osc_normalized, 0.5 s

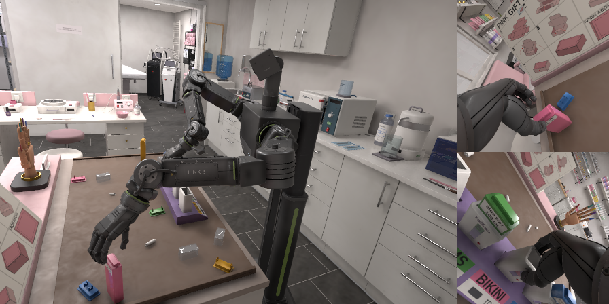R 439 -7 954, 5 -25 -97, 96 29 -2, 31, tips 12 16 104, 17 60 105, 4 60 106, -10 60 103, -23 59 92. L 574 517 990, 0 0 -100, -84 -55 0, 41, tips 13 -13 104, 18 -66 105, 4 -66 106, -11 -66 102, -23 -68 91. Base. Camera 444 1053 1452, -21 -91 -35, -98 18 10

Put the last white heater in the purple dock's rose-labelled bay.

[-0.004, -0.002, -0.063, 0.000, 0.000, 0.000, 0.61, 0.000, 0.000, 0.000, 0.000, 0.000, 0.000, 0.000, 0.000, 0.000, 0.000, 0.000, 0.000, 0.000, 0.000, 0.000, 0.000, 0.000, 0.000, 0.000, 0.000, 0.000, -0.01, 0.000, 0.000, 0.000, 0.000, 0.000, 0.000, 0.000, 0.000, 0.000, 0.000, 0.000, 0.000, 0.000, 0.000, 0.000, 0.000, 0.000, 0.000]
